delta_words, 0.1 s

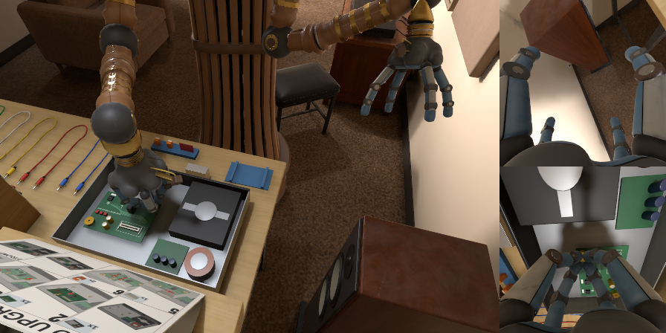R -263 683 430, 0 100 0, -90 0 -43, 8, tips 0 -14 179, 14 0 179, 0 14 179, -14 0 179. L 423 524 616, -1 82 -58, -100 0 2, 195, tips 0 110 179, 110 0 179, 0 -110 179, -110 0 179. Base. Camera 753, 0 78 63, 100 0 0

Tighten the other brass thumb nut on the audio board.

R down 1 ccw 25 open 1t500500500i500499500m500500500r500500500 L right 0 B500500500
